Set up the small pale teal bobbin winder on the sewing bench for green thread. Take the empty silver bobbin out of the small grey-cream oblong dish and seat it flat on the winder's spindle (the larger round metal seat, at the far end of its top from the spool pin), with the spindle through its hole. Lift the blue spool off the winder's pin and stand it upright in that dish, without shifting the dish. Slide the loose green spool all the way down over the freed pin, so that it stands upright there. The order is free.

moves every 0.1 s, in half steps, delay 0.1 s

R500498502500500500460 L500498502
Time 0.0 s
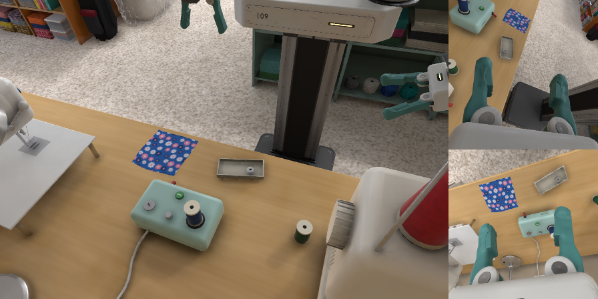C549 R486570400500600500592500461072e513479463 L571587357414542529525486596072e611500385

R500506496498508500460
R500520484496520502460
R499532474494530501500
R500540468492538501500
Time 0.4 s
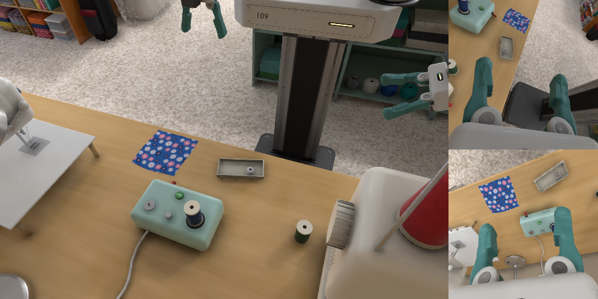C549 R486573397499600499587500451058e512479459 L571587357414542529525486596072e611500385

R502544468490540501471
R501544470490542501500
R503544470488542501500
R505544470488542499500
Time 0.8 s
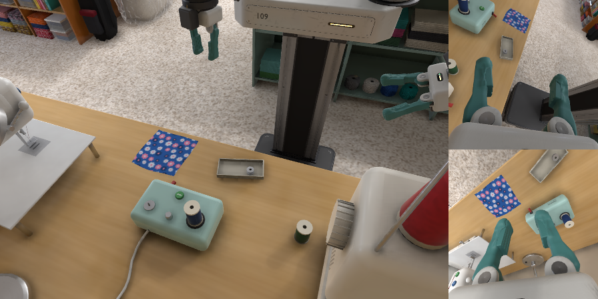C549 R487582390498600493570497429029e510481451 L571587357414542529525486596072e611500385

R505544472488542497500
R505544474488542497500
R507544475488542497500
R509544477489542495500
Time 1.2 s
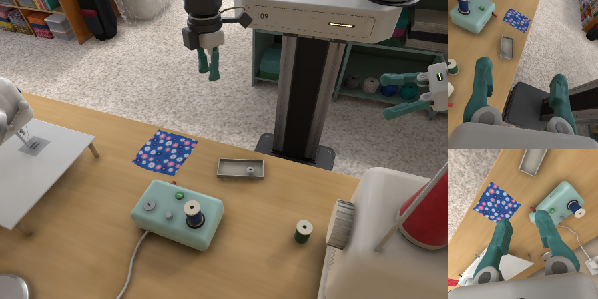C549 R488590385497599488550491414029e509483444 L571587357414542529525486596072e611500385

R508542479489540493500
R508544481489540493500
R510544481489540493500
R510542483489540493500
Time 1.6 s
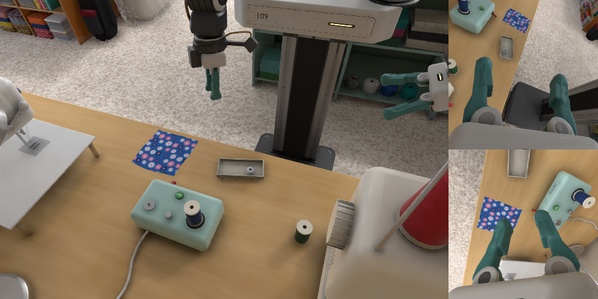C549 R490599380497598482524483404029e508487437 L571587357414542529525486596072e611500385

R512542485489540491500
R512542485489542491500
R512542487489542491500
R513540489489540489500
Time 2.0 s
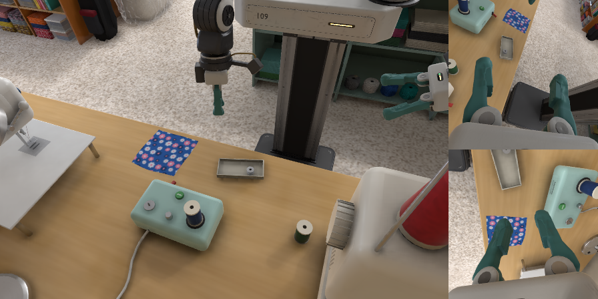C549 R492608376497597476496476403029e507491430 L571587357414542529525486596072e611500385

R513540489489540489500
R513538491489540489500
R515538494489540487500
R515538496489538487500
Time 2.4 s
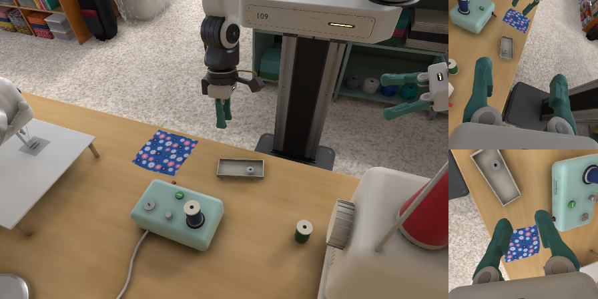C549 R495616374497596471468472410029e504496424 L571587357414542529525486596072e611500385

R515538496490538485500
R515536496490538485500
R516534498490540485500
R516534500490540485500
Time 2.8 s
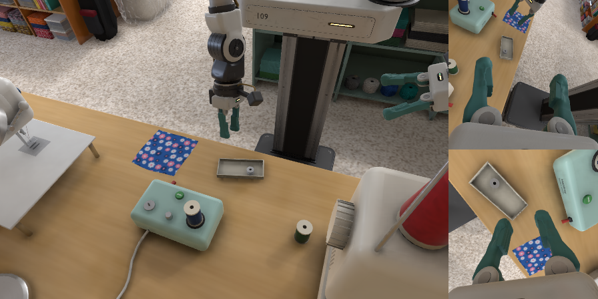C549 R498624373498594465443471423029e496502421 L571587357414542529525486596072e611500385

R516534502490538485500
R516534502490538485500
R516532502490538483500
R516532502490536483500
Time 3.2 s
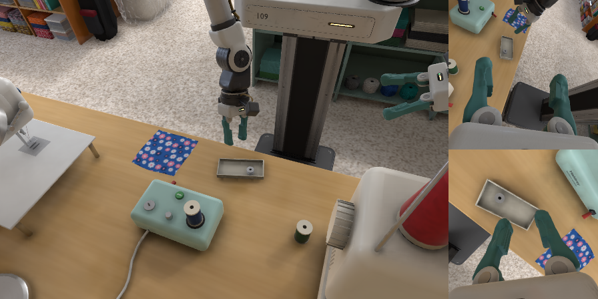C549 R501631372498592460422474444029e485511419 L571587357414542529525486596072e611500385

R518530504490536483500
R517530506492536483500
R517530508492538481500
R517530510490538481500
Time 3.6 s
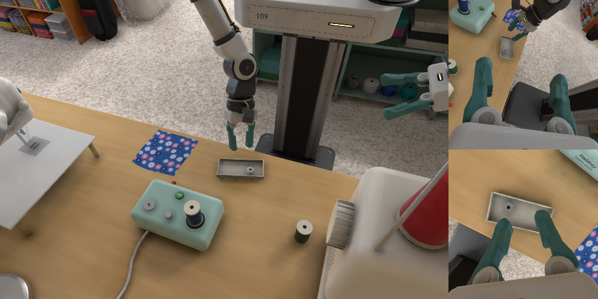C549 R505638373498589455406483470029e474524420 L571587357414542529525486596072e611500385

R517528510490538481500
R517526510492536481500
R515524510492536483500
R515522512492534483500
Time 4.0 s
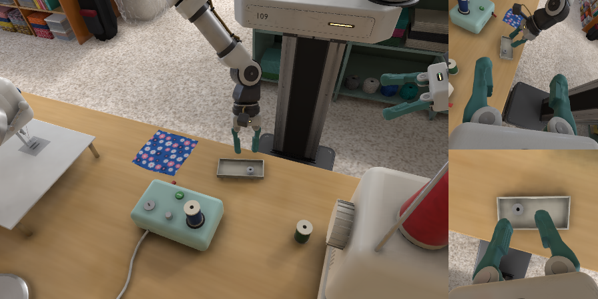C549 R508643374497587451401493493029e468534422 L571587357414542529525486596072e611500385

R511516509493524487500
R506508505497512494500
R502502502
hold
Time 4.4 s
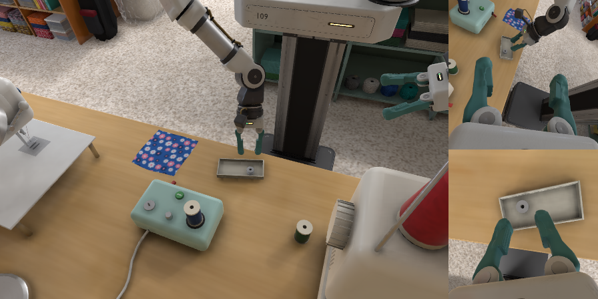C549 R509646375496586449400500507029e465543424 L571587357414542529525486596072e611500385

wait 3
R500498504
hold
R500498504
hold
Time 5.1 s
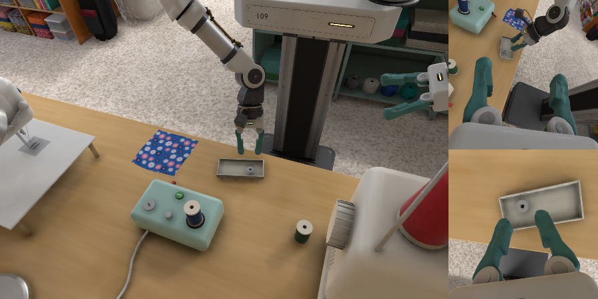C549 R509646375496586449400500507029e464543424 L571587357414542529525486596072e611500385

hold
R500500500
R501514492
R502530482
R502538478
R500538478
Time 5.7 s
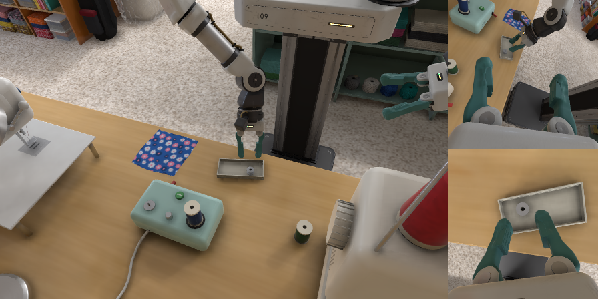C549 R509649373496586449400500507029e465545423 L571587357414542529525486596072e611500385

R500534482
R499528488
R500520496
R500512498
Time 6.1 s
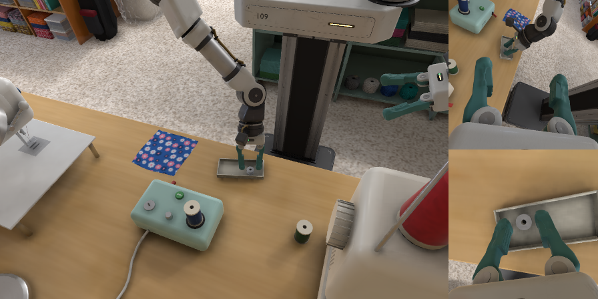C549 R509657369496586449400500507029e468552420 L571587357414542529525486596072e611500385

hold
hold
hold
R500498502498500500484
hold
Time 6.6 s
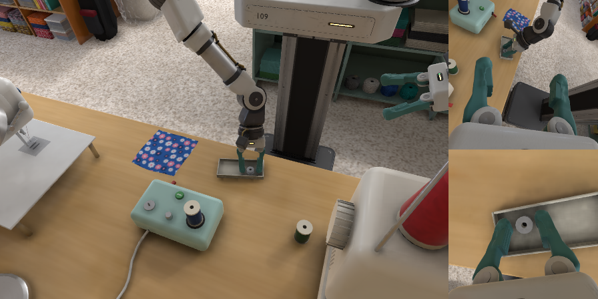C549 R510658369496586449400500507029e468553420 L571587357414542529525486596072e611500385

hold
hold
hold
hold
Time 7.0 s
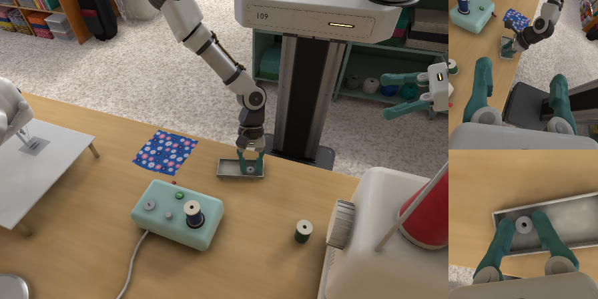C549 R510658369496586448400500507020e468553421 L571587357414542529525486596072e611500385

hold
hold
R498490502500500500490
R498476502
R494458501500504500500e498458498
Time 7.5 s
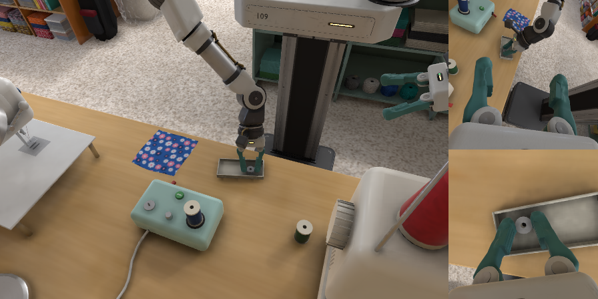C549 R509657369496586448400500507019e468553421 L571587357414542529525486596072e611500385

R486442500500508500500e496444504 Le500500500
R464434496500512500500
R434436493500516500500
R421450491500516500500
